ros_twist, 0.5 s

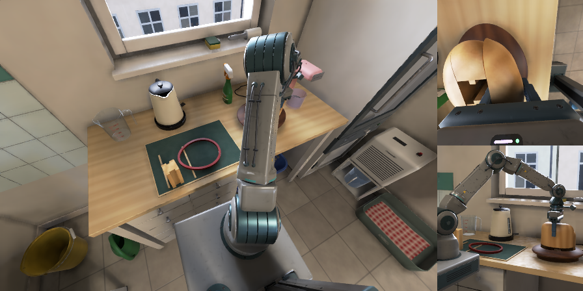R 497 -382 152, 0 0 -100, -100 -6 0, 50. Base. Head -22 53. Camera -7 121 696, 56 -23 -80, -37 -93 0

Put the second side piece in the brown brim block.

twist: {linear: {x: -0.002, y: 0.001, z: -0.007}, angular: {x: 0.00, y: 0.00, z: 0.00}}
gripper: {position: 0.040}
cmd_vel: {linear: {x: 0.000, y: 0.000}, angular: {z: 0.000}}
head: {pan: 0.00, tilt: 0.00}
